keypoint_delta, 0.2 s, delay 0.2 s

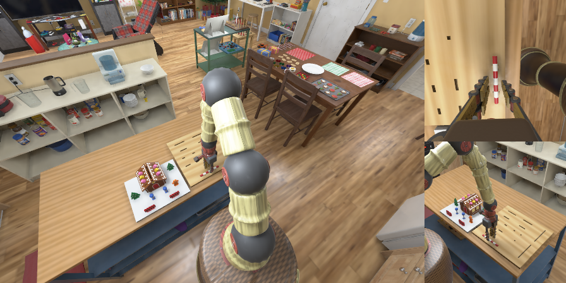R -16 929 520, 0 100 -1, 54 0 -84, 31. Base. Camera 1850, 0 78 62, 100 0 0

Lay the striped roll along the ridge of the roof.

R501511499507501488492501511 B500500500
